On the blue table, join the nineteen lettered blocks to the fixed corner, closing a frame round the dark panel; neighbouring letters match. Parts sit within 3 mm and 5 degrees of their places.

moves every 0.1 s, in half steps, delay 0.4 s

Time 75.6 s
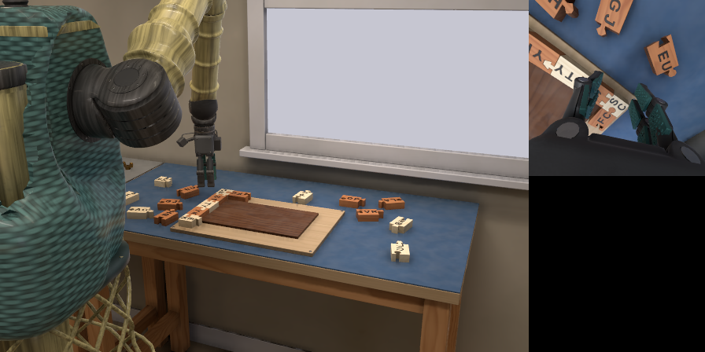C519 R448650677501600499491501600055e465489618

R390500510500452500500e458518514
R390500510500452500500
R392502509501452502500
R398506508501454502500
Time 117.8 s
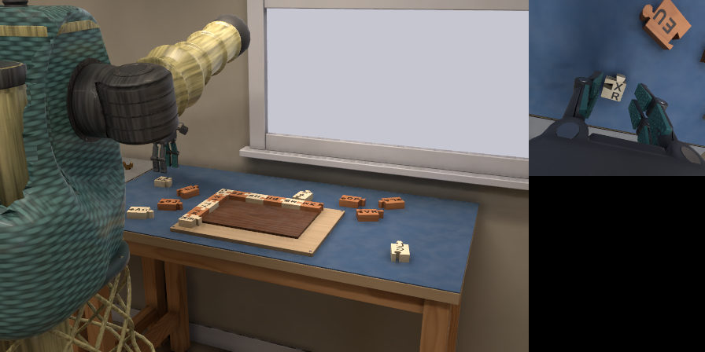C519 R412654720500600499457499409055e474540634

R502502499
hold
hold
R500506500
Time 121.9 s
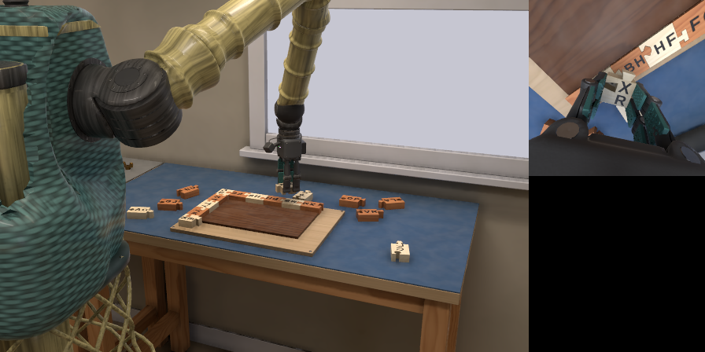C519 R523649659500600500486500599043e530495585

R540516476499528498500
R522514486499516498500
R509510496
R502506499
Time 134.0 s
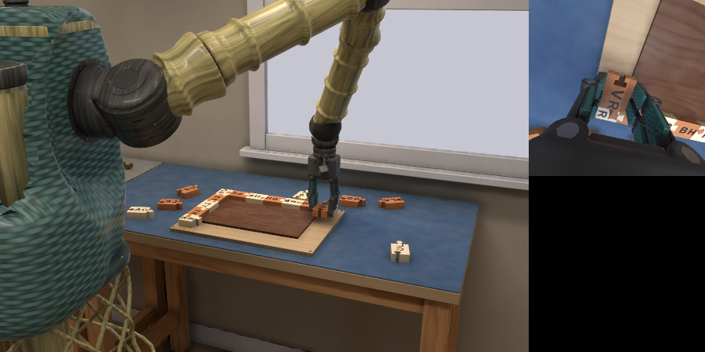C519 R541655634500600500408500539043e553504558

R500508500e502508504
R500510500e501508506
R500510500e501508506
R498510501e500504504
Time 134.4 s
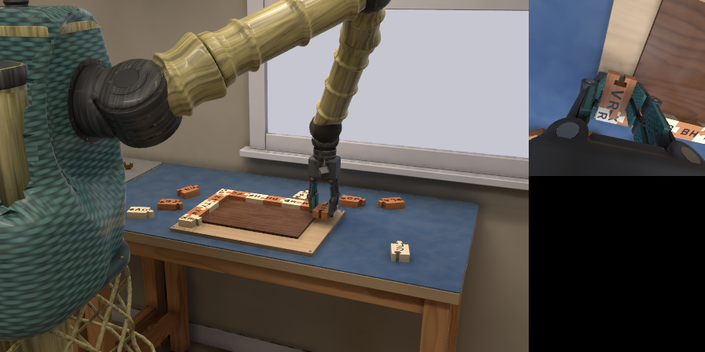C519 R541657634500600500408500539043e553505559

R498510501e499506507
R499508498e500506504
Re501504502
hold
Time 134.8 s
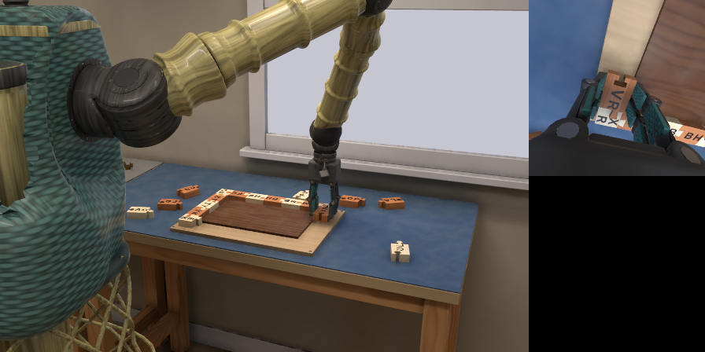C519 R541659634500600500408500539043e553507560

R498500501
hold
R498500501499500498512
hold
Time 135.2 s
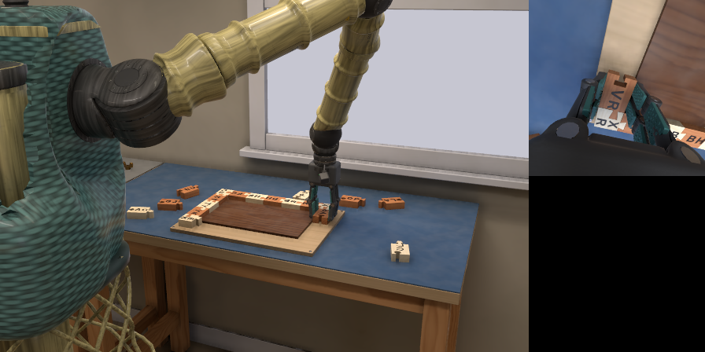C519 R541660634500600500408500539043e553507561

hold
hold
R499492498
R500478500
R496466506e503486481
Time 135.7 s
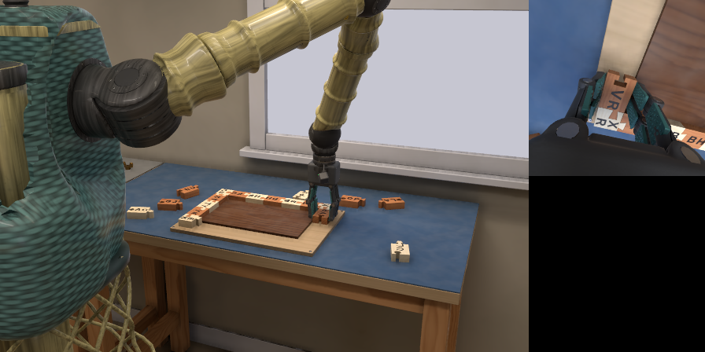C519 R541660634501600499408501539055e552507562

R493464519
R490470535500502500500
R484478562500504500500
R476486588500506500500
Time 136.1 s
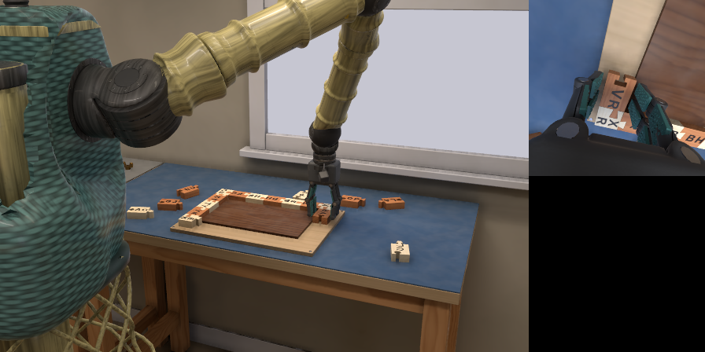C519 R541658634501600499408501539055e553505559

R472492604500506500500e470522570
R470496610500506500500e469530573
R471502607500506500500e466532575
R474508597502506499500e464534571
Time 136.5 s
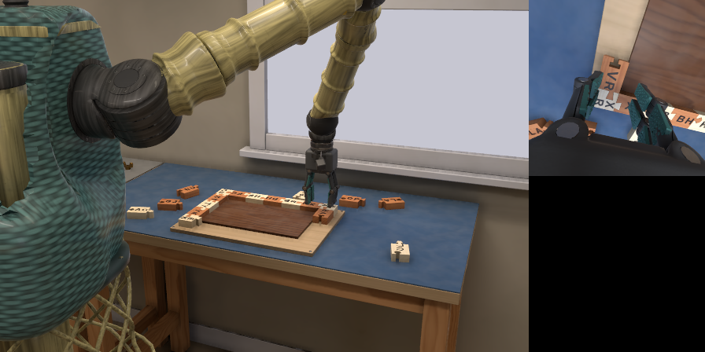C519 R538652644501600500409501541055e548505567

R477516581502506499500
R484522558
R492524536
R497522517502502499500
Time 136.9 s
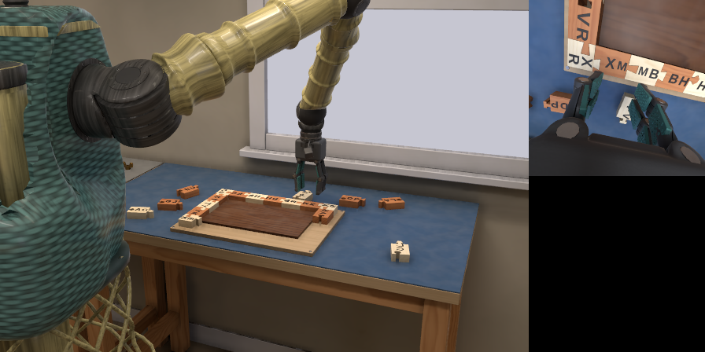C519 R532652668500600499411501545055e541512583

R499514507
R498506501
hold
hold
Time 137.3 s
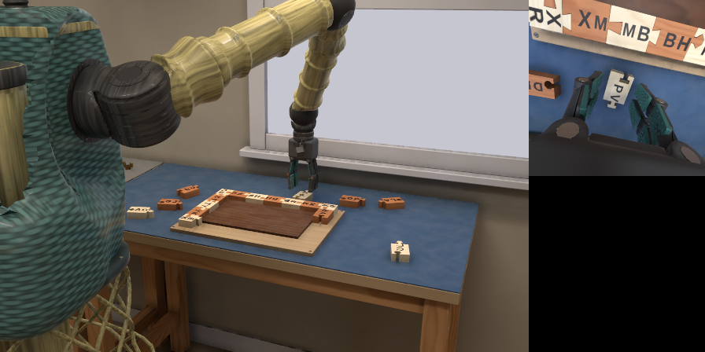C519 R529657679500600499412501547055e537518591

hold
hold
hold
R499506498
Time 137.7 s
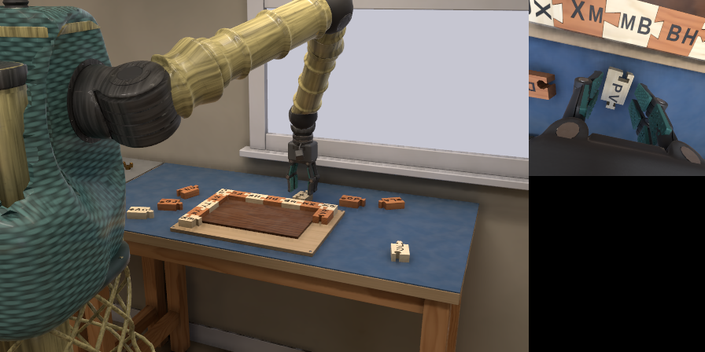C519 R529658679501600499412501548055e537518591

R499514498
R500522500
R500524500
R500518500
R500508500500500500460
R498502501500500500460
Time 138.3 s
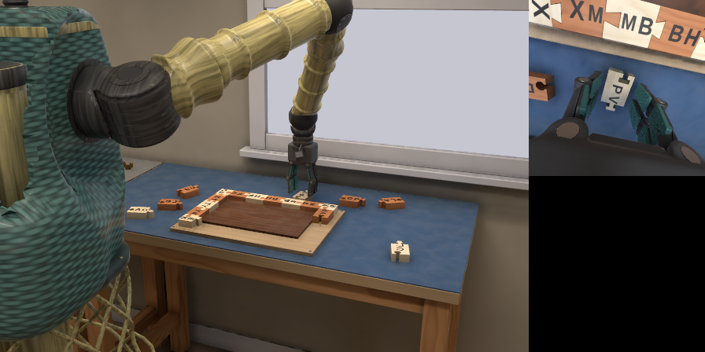C519 R529660679501600499412501548055e536520592

R497500499500500500460
R500498500500500500490
R500496500500500500490
R500482500502500499490e508494490
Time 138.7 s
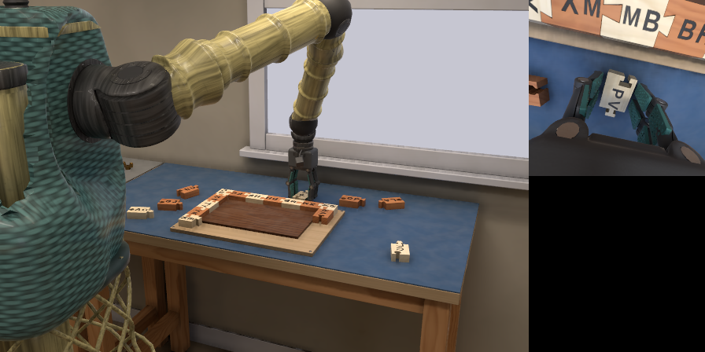C519 R529664679500600499412501548044e536522593

R499466498e510482482
R499454487501500502500e509468476
R498452472498498501500e510460469
R504460446498496501500
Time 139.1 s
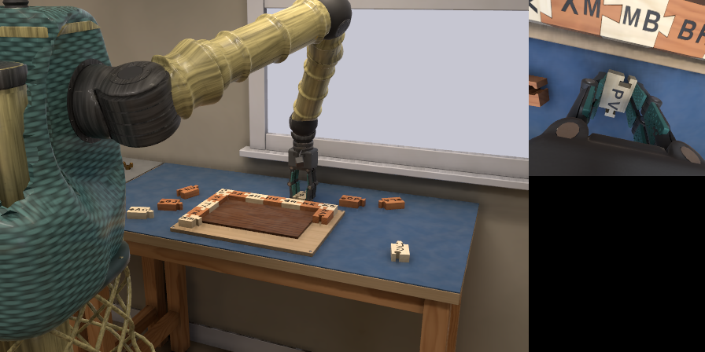C519 R529663679500600499412501548043e537521592

R508472420498496501500
R510482399500496500500e531456431
R509490388500496500500e533460426
R508496382498494501500e532464424
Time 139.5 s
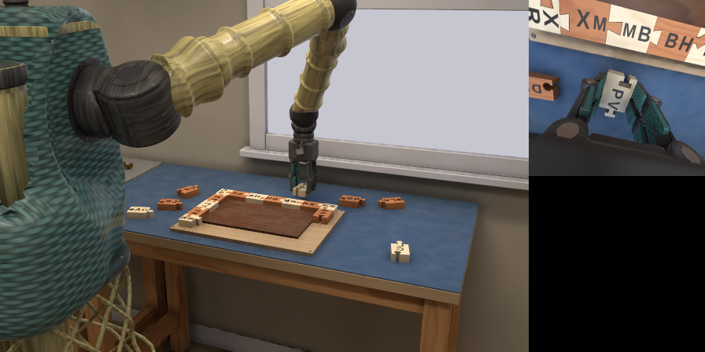C519 R529654675500600500412501547043e540513585

R509498384498494501500e528468426
R509502388498494501500e525474429
R507504394e521478436
R506506412497496499500e516484449
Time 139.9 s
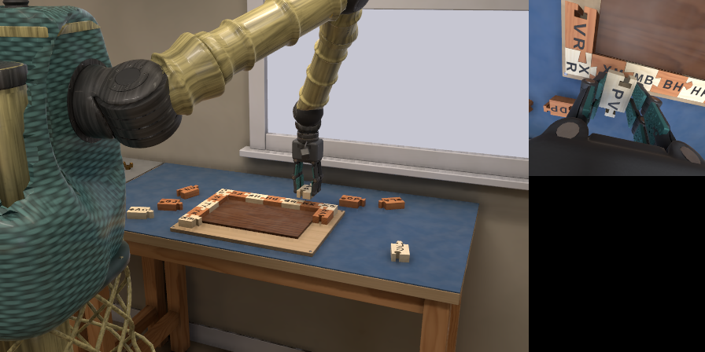C519 R532651653501600501410500544043e546503569

R506508430
R504510454498498501500
R500510476
R500508489
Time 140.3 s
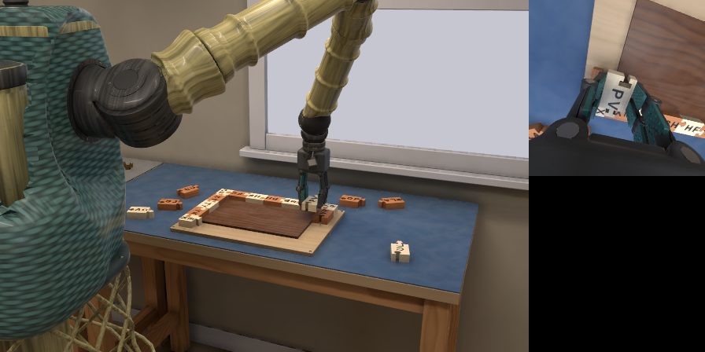C519 R534651629500600500409500541043e551498555

R501504497
hold
hold
R498500501
